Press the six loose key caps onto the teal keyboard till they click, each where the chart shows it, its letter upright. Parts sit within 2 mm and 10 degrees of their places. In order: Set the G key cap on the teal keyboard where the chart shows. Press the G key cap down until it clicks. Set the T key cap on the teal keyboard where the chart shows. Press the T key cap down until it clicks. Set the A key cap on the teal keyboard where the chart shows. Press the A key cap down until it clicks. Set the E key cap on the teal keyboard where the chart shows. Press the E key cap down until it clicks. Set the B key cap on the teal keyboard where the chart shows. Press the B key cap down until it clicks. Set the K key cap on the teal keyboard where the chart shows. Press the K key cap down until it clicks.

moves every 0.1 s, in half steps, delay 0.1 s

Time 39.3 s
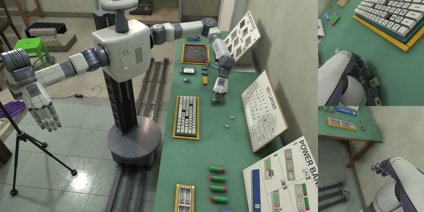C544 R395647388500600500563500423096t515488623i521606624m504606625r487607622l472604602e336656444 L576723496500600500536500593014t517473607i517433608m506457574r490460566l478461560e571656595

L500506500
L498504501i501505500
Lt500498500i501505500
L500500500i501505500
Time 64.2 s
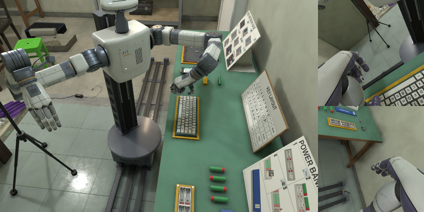C544 R395647388500600500563500423096t515488623i521606624m504606625r487607622l472604602e336657444 L522682462501600499599499487036t515488611i515418613m507456574r490460565l479461559e568648531

L494484509
L497494503
hold
hold
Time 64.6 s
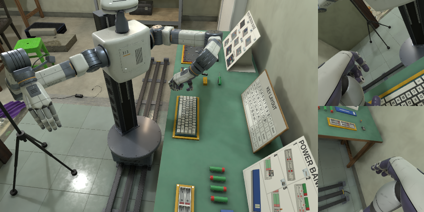C544 R395647388500600500563500423096t515488623i521606624m504606625r487607622l472604602e336657444 L521679464500600500599500487036t515488611i515418613m507456574r490460566l479461560e568647533

hold
hold
hold
hold
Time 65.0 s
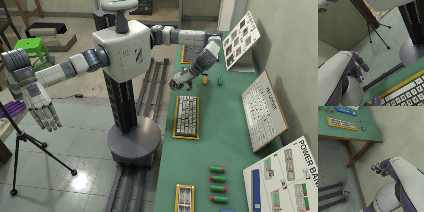C544 R395647388500600500563500423096t515488623i521606624m504606625r487607622l472604602e336657444 L521680464500600500599500487036t515488611i515418613m507456574r490460566l479461560e568647533

hold
hold
hold
hold
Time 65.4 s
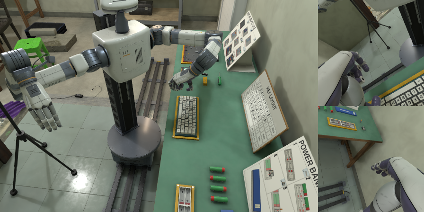C544 R395647388500600500563500423096t515488623i521606624m504606625r487607622l472604602e336657444 L521680464500600500599500487036t515488611i515418613m507456574r490460566l479461560e568647533

done
